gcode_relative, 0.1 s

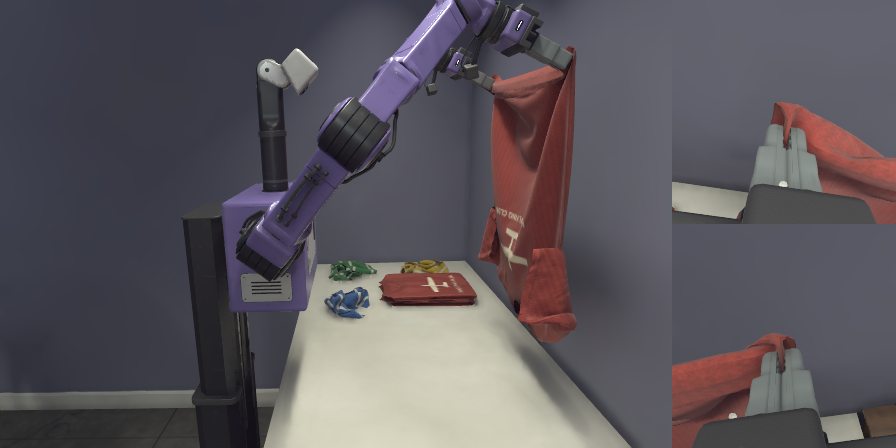R 614 -200 1566, 88 1 -47, 1 -100 0, 4. L 612 220 1565, 88 0 -47, 0 -100 0, 4. Base. Camera 228 -1051 1456, -3 98 -21, 100 3 -3

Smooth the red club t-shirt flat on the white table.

T1 G91 G1 X11.7 Y0.3 Z-3.9 A-0.1 B-0.4 C0.0 S2.0
T2 G91 G1 X10.7 Y0.9 Z-3.9 A-0.1 B-0.4 C-0.1 S1.0
